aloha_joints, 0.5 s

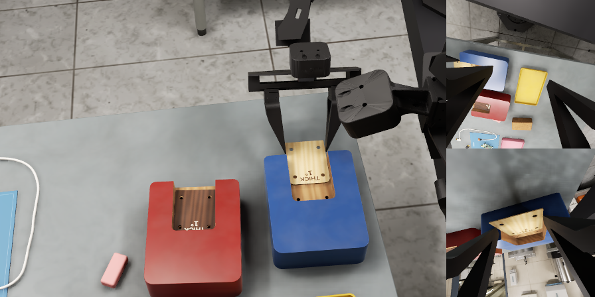R joints 36 21 105 58 43 -96, 384 -90 46, -3 69 -72, -100 -4 0, 55. L joints 61 15 65 -1 101 62, 269 96 236, 1 1 -100, -3 100 0, 66. Camera 450 473 810, 5 -59 -81, -100 -2 -5
[1.066, 0.257, 1.130, -0.009, 1.755, 1.090, 1.00, 0.628, 0.367, 1.825, 1.004, 0.746, -1.682, 0.83]

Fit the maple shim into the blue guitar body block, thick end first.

[1.066, 0.257, 1.130, -0.009, 1.755, 1.090, 1.00, 0.620, 0.367, 1.835, 1.009, 0.753, -1.679, 0.99]
